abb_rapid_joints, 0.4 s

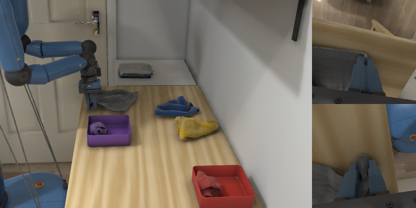R joints -38 2 92 -3 -91 -46, 387 13 803, 8 0 -100, -99 10 -8, 20. L joints -6 -10 104 -1 -91 7, 389 186 802, 7 0 -100, -2 100 0, 4. Torso joints 737. Base. Camera 453 -1630 1590, 13 89 -43, 99 -12 3
T_ROB_R: MoveAbsJ [-38.2,2.0,92.1,-2.7,-90.7,-46.1], vmax, fine, tool0;
T_ROB_R: g_MoveTo 20.5;
T_ROB_L: MoveAbsJ [-5.9,-9.7,104.2,-0.6,-90.6,6.9], vmax, fine, tool0;
T_ROB_L: g_MoveTo 3.9;
Set_torso [736.6];
Set_base [0.0,0.0,0.0];

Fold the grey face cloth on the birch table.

T_ROB_R: MoveAbsJ [-38.0,1.1,95.9,-2.7,-93.6,-46.4], vmax, fine, tool0;
T_ROB_R: g_MoveTo 33.5;
T_ROB_L: g_MoveTo 1.0;
Set_base [0.0,-0.2,0.0];
